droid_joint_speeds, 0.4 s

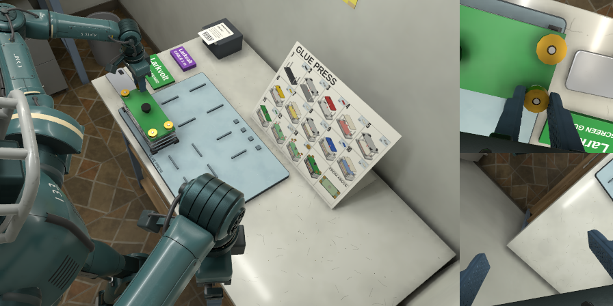R joints 147 22 -115 84 -39 98 -127, 404 -103 436, 0 0 -100, 0 100 0, 110. L joints 59 119 -80 105 -80 70 -163, 207 599 106, 0 0 -100, -52 86 0, 25. Torso joints 389. Base. Camera 394 -297 1054, 7 54 -84, 100 -8 4

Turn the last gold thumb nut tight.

[0.00, 0.00, 0.00, 0.00, 0.00, 0.00, 0.00, 0.00, 0.00, 0.00, 0.00, 0.01, 0.00, 0.00, -0.07, 0.82, 0.000, 0.000, 0.000, 0.000]
